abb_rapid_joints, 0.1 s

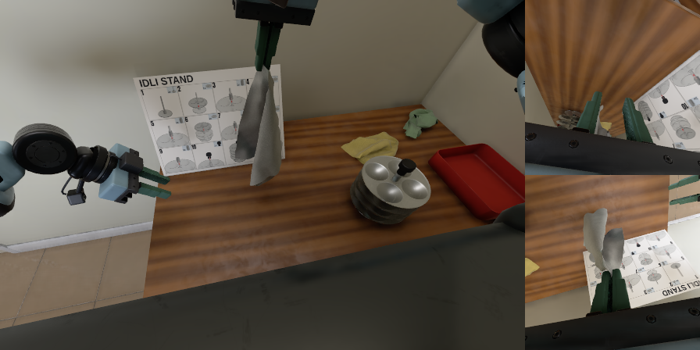R joints 128 25 -81 86 101 -96 64, 526 -89 389, 15 14 -98, 0 99 14, 2. L joints 100 57 -88 112 99 -55 -33, 466 164 152, 8 -55 -83, 99 14 0, 32. Torso joints 456. Base. Camera 156 -14 563, 58 -12 -80, -20 -98 0
T_ROB_R: MoveAbsJ [128.1,25.4,-80.5,86.2,101.2,-96.5,64.1], vmax, fine, tool0;
T_ROB_R: g_MoveTo 2.5;
T_ROB_L: MoveAbsJ [99.5,56.8,-88.5,111.8,99.2,-55.2,-32.9], vmax, fine, tool0;
T_ROB_L: g_MoveTo 31.8;
Set_torso [455.7];
Set_base [0.0,0.0,0.0];

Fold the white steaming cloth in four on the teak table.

T_ROB_R: g_MoveTo 5.7;
T_ROB_L: MoveAbsJ [97.1,55.5,-87.5,109.8,104.2,-48.5,-37.7], vmax, fine, tool0;
Set_base [0.0,-0.2,0.0];
